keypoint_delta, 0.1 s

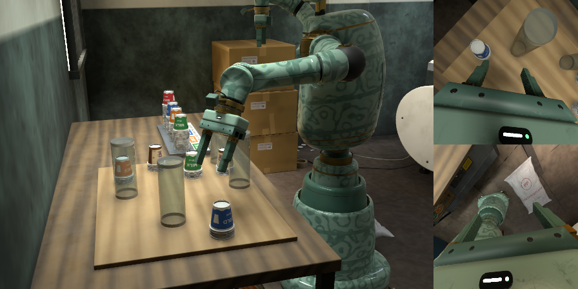R 194 193 2001, 0 100 0, 26 0 97, 110. L -20 370 979, -34 87 -35, -70 2 71, 69. Base. Camera 519, -1 31 95, 100 2 0

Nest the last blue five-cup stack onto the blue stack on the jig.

R500500500 L508509454502499482516499497
